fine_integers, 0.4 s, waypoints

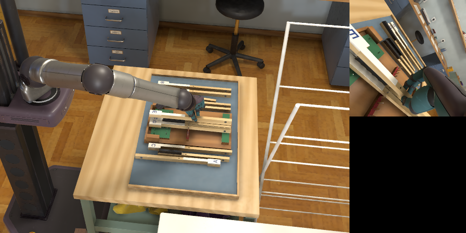R 648 100 101, 32 0 -95, -1 100 0, 8, tips 15 35 124, 23 58 125, 6 58 125, -10 42 56, -22 42 51. Base. Camera 685 -1218 1456, -6 69 -72, 99 11 2
64791,9968,10057,-100,28129,14,800,1465,3542,12390,2301,5845,12537,582,5838,12484,-1042,4203,5625,-2200,4153,5130,0,0,0

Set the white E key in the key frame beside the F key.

64674,13368,9136,-109,28098,47,0,1683,5284,11750,2198,4988,12203,591,5048,12170,-1063,4224,5611,-2145,4114,5153,-1,1,0
